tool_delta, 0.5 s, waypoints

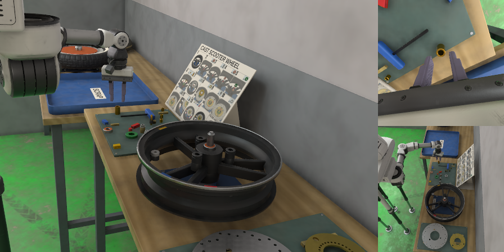R -235 475 1307, 0 100 0, -100 0 -7, 32. Base. Camera 541, 3 40 92, 100 -8 0

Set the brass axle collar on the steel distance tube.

R500499534500500500500 B500500500
